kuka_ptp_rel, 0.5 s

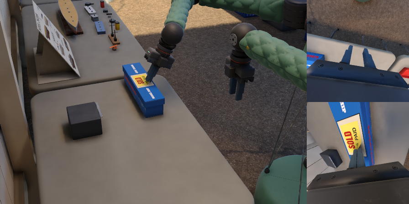R joints 83 74 -86 123 61 -75 -26, 712 -419 103, 46 -10 -88, -87 17 -47, 0. L joints 96 27 -89 120 96 -90 82, 580 -52 182, 0 0 -100, 20 98 0, 32. Torso joints 521. Camera 1358 710 836, -43 -72 -55, -86 51 0

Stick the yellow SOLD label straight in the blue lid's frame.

R: PTP_REL {A1 2.19, A2 -4.01, A3 0.66, A4 -8.36, A5 17.38, A6 -8.34, A7 -7.35}
L: PTP_REL {A1 -0.12, A2 0.01, A3 -0.11, A4 0.01, A5 -0.17, A6 0.09, A7 -0.01}
SET_torso({t1 1.9})
